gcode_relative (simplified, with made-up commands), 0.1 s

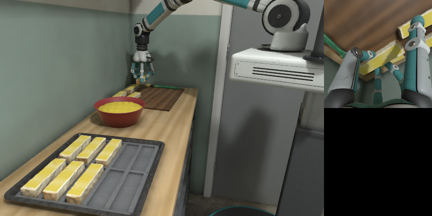R 745 -146 912, 0 0 -100, 95 30 0, 34, tips 0 -24 146, 102 -33 138, 15 20 146, -15 21 146, -102 -33 139. Base. Camera -24 902 1205, 49 -80 -34, -85 -52 2

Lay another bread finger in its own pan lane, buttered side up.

G91 G1 X-8.8 Y13.4 Z9.0 A0.0 B0.0 C0.0 S18.3
M100 (index) 0.7 -0.6 -0.9
M100 (little) -1.7 0.4 -1.0
